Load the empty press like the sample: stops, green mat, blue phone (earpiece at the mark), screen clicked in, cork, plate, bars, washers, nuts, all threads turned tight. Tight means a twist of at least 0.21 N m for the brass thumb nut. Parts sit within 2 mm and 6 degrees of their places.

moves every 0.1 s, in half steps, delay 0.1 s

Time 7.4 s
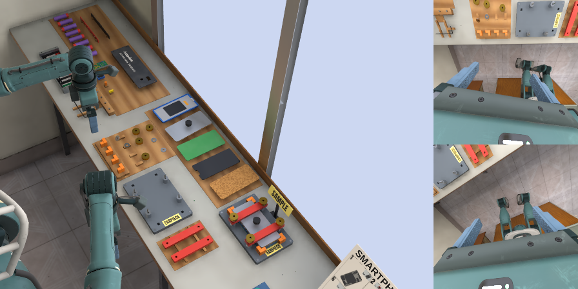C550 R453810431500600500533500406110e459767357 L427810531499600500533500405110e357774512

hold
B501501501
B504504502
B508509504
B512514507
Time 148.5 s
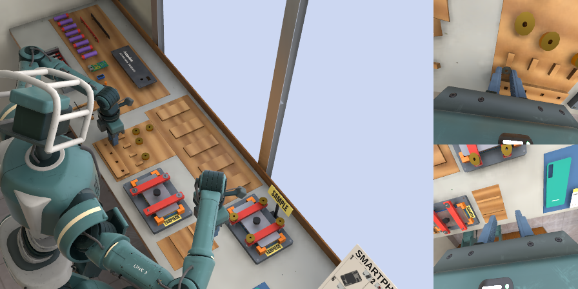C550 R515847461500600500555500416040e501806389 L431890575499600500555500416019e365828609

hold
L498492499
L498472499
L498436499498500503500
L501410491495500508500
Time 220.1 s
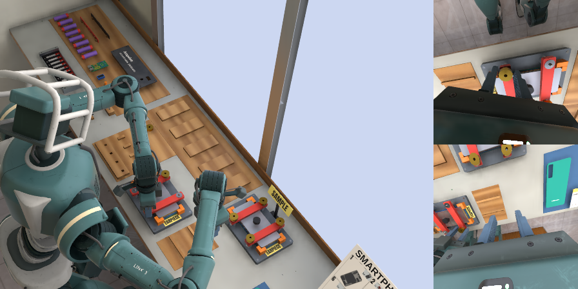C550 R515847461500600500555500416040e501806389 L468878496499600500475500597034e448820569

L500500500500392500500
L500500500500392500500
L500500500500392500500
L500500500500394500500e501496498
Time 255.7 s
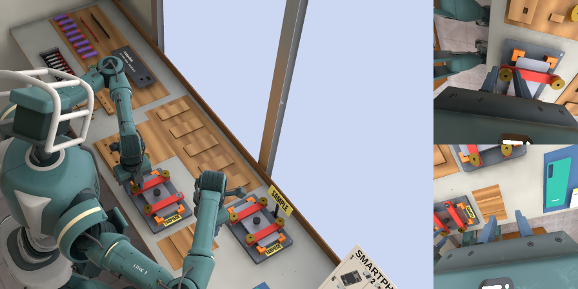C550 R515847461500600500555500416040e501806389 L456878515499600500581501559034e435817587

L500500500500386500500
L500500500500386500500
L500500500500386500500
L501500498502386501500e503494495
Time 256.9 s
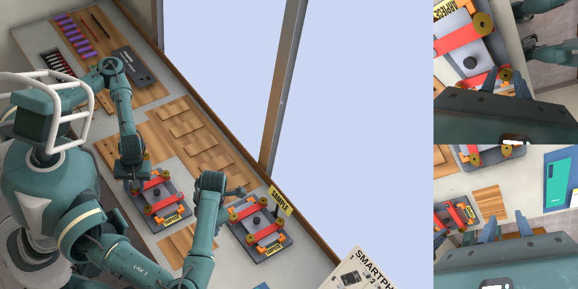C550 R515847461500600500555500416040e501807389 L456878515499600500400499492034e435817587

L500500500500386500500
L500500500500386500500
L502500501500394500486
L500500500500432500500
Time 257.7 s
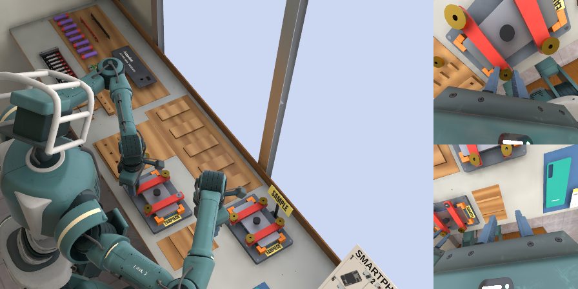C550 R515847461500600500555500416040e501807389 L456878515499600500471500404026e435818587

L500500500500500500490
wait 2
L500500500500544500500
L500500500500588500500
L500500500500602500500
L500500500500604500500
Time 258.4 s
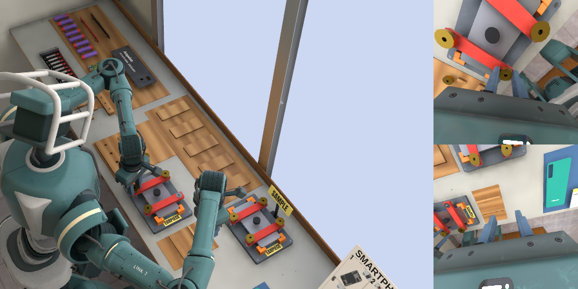C550 R515847461500600500555500416040e501807389 L456878515499600500434499425026e435819587

L500500500500604500500
L500500500500604500500e501498498
L498500499499604502500
L498500499499604502500
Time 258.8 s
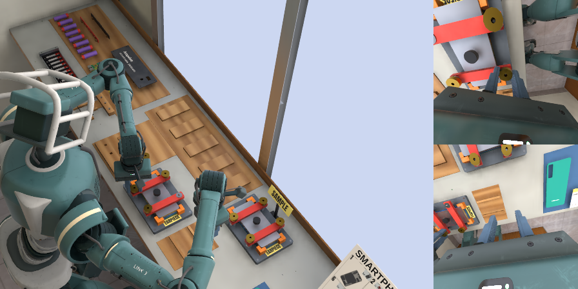C550 R515847461500600500555500416040e501806389 L456878515499600500400499495026e435819587

L498500499499604502500
L498500499499602502500e500496500
L498500499499602502500
L498502499500600500500
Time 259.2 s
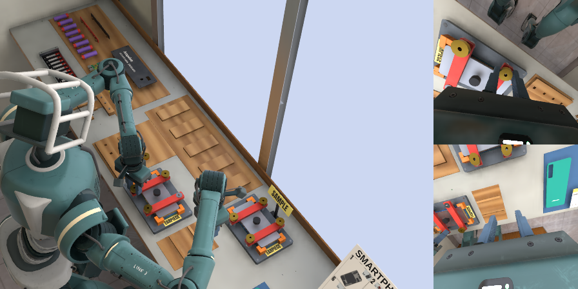C550 R515847461500600500555500416040e501806389 L456878515499600500426499567026e435819587

L497500501500578500500
L497500501499554502500
L497500501499542502500
L498500499500540500500
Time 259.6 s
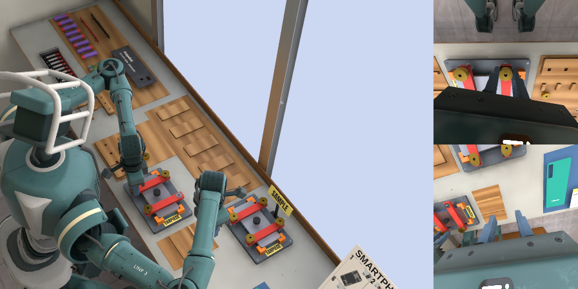C550 R515847461500600500555500416040e501806389 L456878515499600500471499596026e435819587

L497500501500540500500
L497500501500540500500
L497500501499540502500
L497500501499540502500
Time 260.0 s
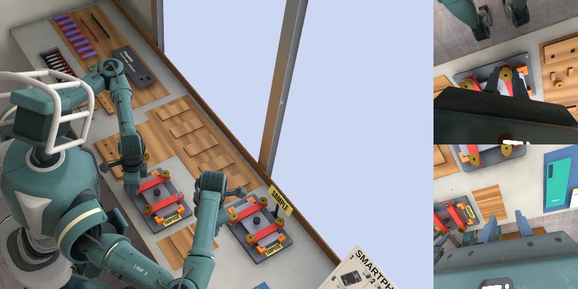C550 R515847461500600500555500416040e501806389 L456878515499600500501500600026e435819587

L497500501500540500500
L497500501500540500500e499494502
L497500501499530502500
L497500501499518502500
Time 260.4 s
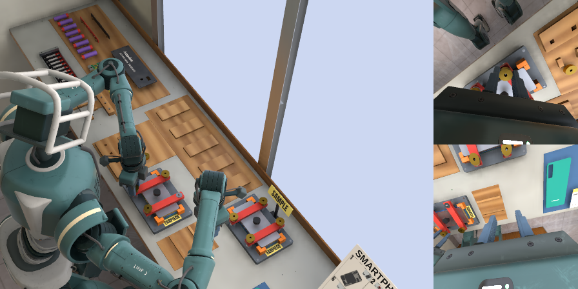C550 R515847461500600500555500416040e501806389 L456878515499600500530500595026e435819587

L497500501499514502500
L500500500500500500500
hold
hold
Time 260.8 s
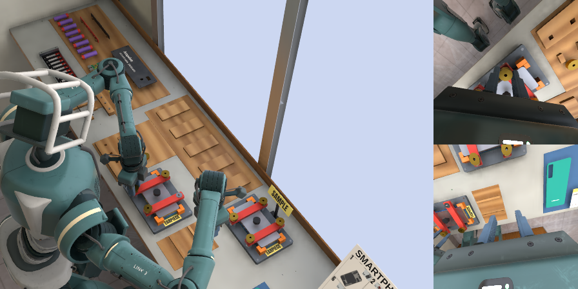C550 R515847461500600500555500416040e501806389 L456878515499600500534500594026e435818587

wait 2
L500500500500500500500
L500500500500506500500
L500500500500512500500
hold
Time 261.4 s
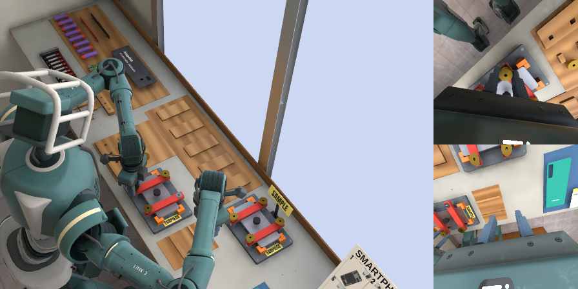C550 R515847461500600500555500416040e501806389 L456878515499600500536500593026e435819587

hold
L500500500500504500510
L500500500500504500508
L500500500500502500500
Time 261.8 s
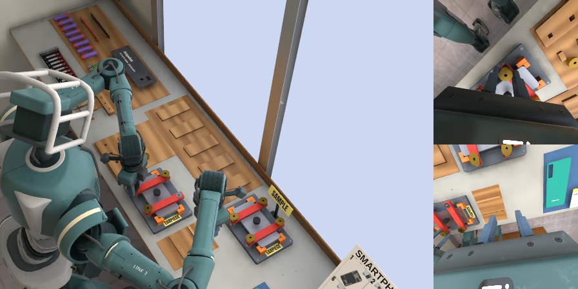C550 R515847461500600500555500416040e501806389 L456878515499600500539500592033e435819587

hold
L500498500
L500486500500498500500
L499474504500490500500
L504476524500464500500
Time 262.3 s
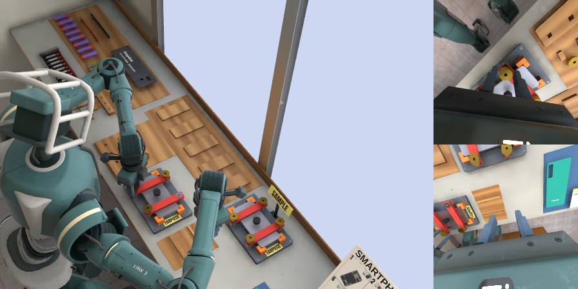C550 R515847461500600500555500416040e501806389 L456877515499600500539500592034e435818587

L507488545500436500500
L506496557500422500500
L505498558500418500500
L506498557500416500500e457496534
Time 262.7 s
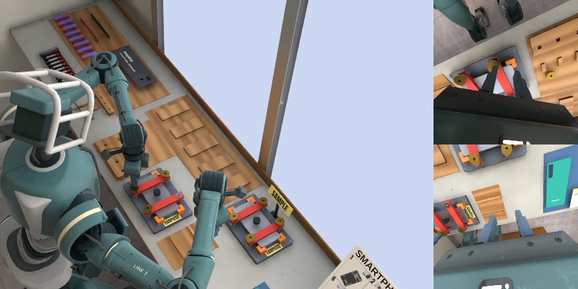C550 R515847461500600500555500416040e501806389 L457874524499600500498500600034e429816593

L506500557500416500500e457494529
L506502557500418500500e455492528
L506500557500418500503e458498525
L508498558503418499500e462500521
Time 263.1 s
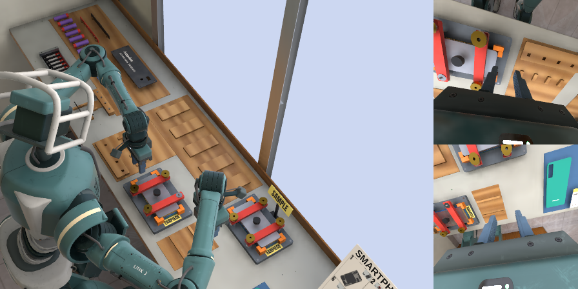C550 R515848461500600500554500416040e501807389 L458874536499600500438500579034e418815600

L508500558502418501500e460498521
L506504557500418500500
L506508554500418500500
L506520549500418500500
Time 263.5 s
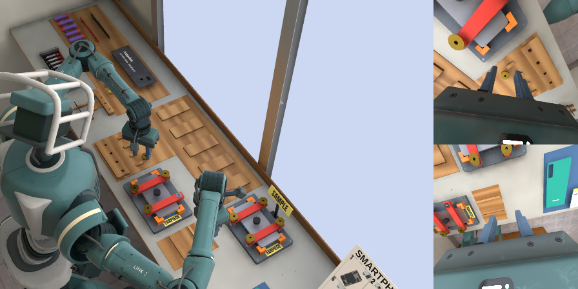C550 R515848461500600500554500416040e501807389 L460874549499600500404499527037e409816604

L505532539500424500500
L502534523502446501500
L502528508502470501500
L500516500500488500500
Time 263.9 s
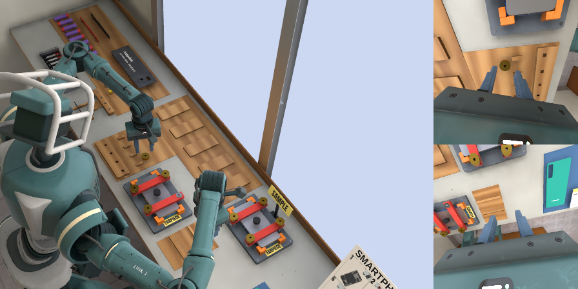C550 R515847461500600500555500416040e501807389 L461880558499600500404499473037e405819606

L500506500
hold
hold
hold
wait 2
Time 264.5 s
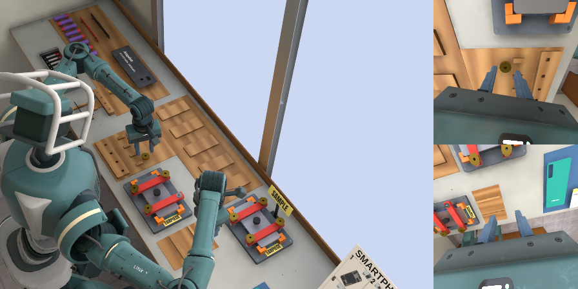C550 R515847461500600500555500416040e501807389 L461882558499600500405499468037e405820606

L501512498
L504526498501502498500
L504530498
L501528498e504508498
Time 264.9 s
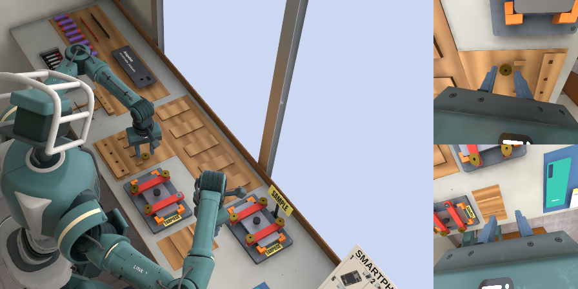C550 R515847461500600500555500416040e501807389 L461886557499600500405500469037e405822606

L500518500e500504500
L500508500
hold
L500500500500500500486
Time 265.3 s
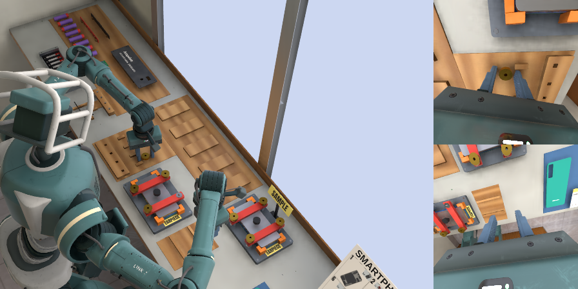C550 R515848461500600500555500416040e501806389 L461889557500600500405500469037e406823606

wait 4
L500500500500500500496
hold
hold
L500486500500498500500
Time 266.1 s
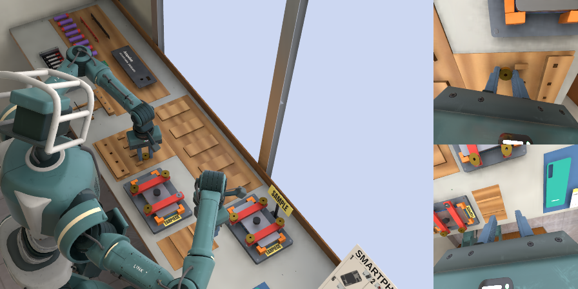C550 R515847461500600500555500416040e501806389 L461889557500600500405500469026e406823606

L500472500500490500500
L501456498500464500500
L503446492500436500500e504472498
L512446482498424499500e517468492
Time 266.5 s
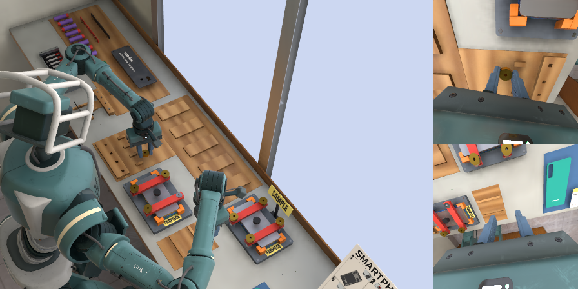C550 R515847461500600500555500416040e501806389 L461883557500600500410500457025e405821606

L520454470498422499500
L526468460500420500500
L532482454500420500500
L536494449500420500500
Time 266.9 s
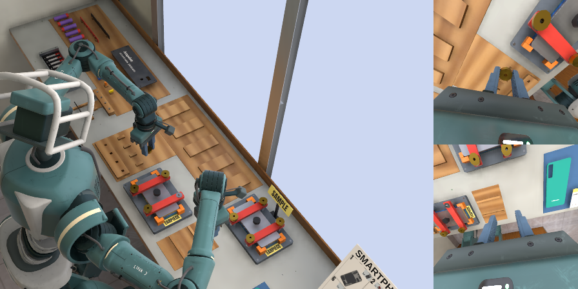C550 R515847461500600500554500416040e501807389 L465873551500600500450500413025e412815603

L536498449498418499500
L534500448498418499500e551494466
L534500448498420499500e551494462
L534500448500420500500e551496459
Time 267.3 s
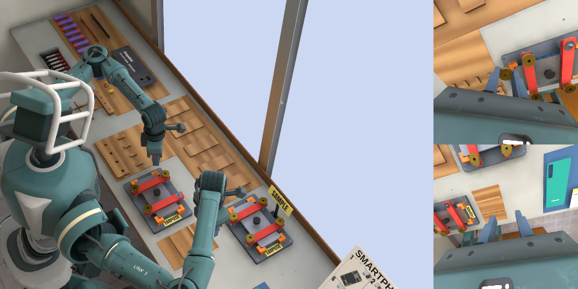C550 R515847461500600500555500416040e501806389 L473872540500600500509500400025e424814596

L536502449500420500500e545494460
L536500449498420499500
L534498448498420499500
L533500450500420500500
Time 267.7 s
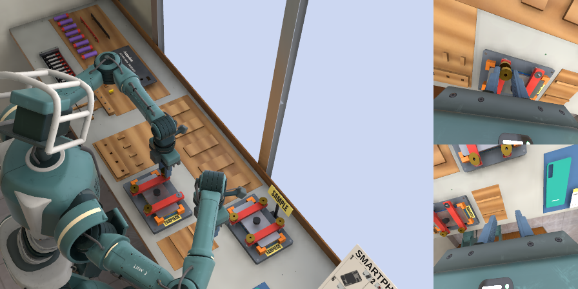C550 R515848461500600500555500416040e501806389 L481872528500600500565500424025e435813587

L534500451500420500500
L536500449500422500500
L532502451500430500500e532496451
L523508465498456499500e519494467
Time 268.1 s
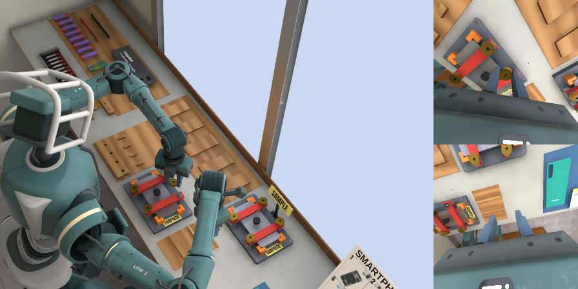C550 R515847461500600500555500416040e501806389 L489872517499600500597501475025e443813576

L513512480499482497500e509500482
L504508493e503504495
L501502498500498500500
hold
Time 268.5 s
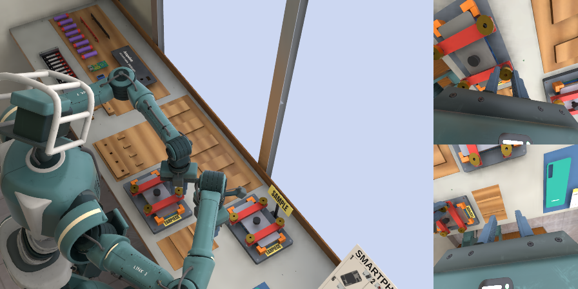C550 R515847461500600500555500416040e501807389 L492874512500600500600500495025e446813571

hold
hold
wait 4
L502502501
L501506503
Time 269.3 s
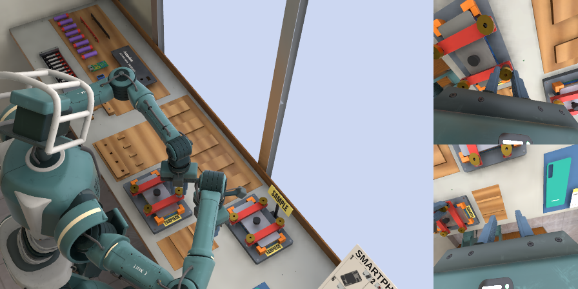C550 R515847461500600500555500416040e501806389 L492874512499600500600501496025e446813571

L499508502
L500506500
L500506500
L500508500
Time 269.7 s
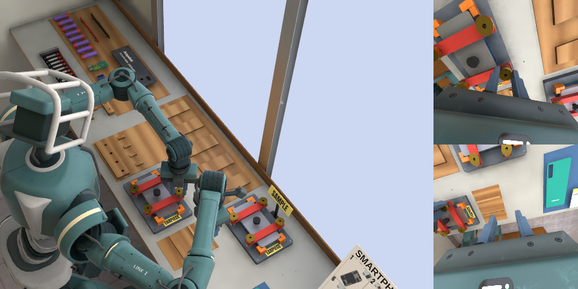C550 R515847461500600500555500416040e501806389 L492876512499600500600501496025e446814571

L500506500
hold
hold
L500500500500546500500
